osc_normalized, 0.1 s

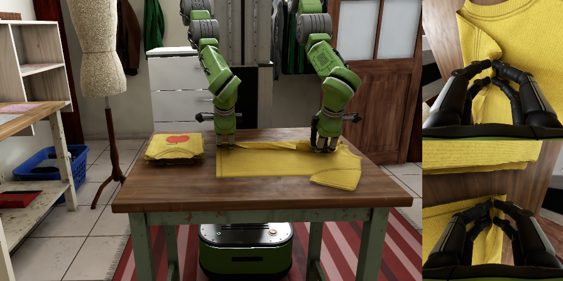R 414 -92 807, -50 0 -86, -86 0 50, 0, tips 18 -7 147, 18 9 148, -18 7 148, -18 -9 147. L 475 207 810, -50 0 -86, 86 1 -50, 0, tips 18 6 146, 18 -9 147, -18 -9 147, -18 6 147. Base. Camera 1450 -105 1182, -94 -3 -33, -2 100 -3

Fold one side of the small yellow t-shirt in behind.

[0.000, 0.000, 0.000, 0.000, 0.000, 0.000, 1.00, 0.000, 0.000, 0.000, 0.000, 0.000, 0.000, 0.000, 0.000, 0.000, 0.000, 0.000, 0.000, 0.000, 0.000, 0.000, 0.000, 0.000, 0.000, 1.00, 0.000, 0.000, 0.000, 0.000, 0.000, 0.000, 0.000, 0.000, 0.000, 0.000, 0.000, 0.000, 0.000, 0.000, 0.000]
